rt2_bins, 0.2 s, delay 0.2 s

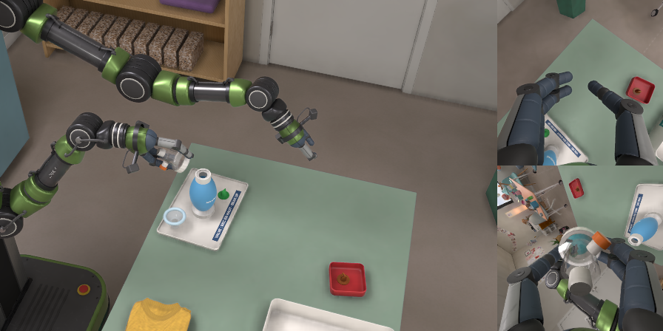R 600 -29 1237, 77 27 -58, -64 20 -74, 48, tips 0 -34 145, 12 33 147, -12 30 146. L 903 203 1123, 46 36 -81, 54 -84 -7, 23, tips 0 20 145, 12 -19 146, -12 -19 146. Base. Camera 955 -1140 2414, -11 69 -72, 98 21 5

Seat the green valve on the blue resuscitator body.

0 129 126 127 128 128 128 188 128 128 128 128 128 128 128 128 128 129 127 127 128 128 128 209 128 128 128 128 128 128 128 128 128 129 127 128
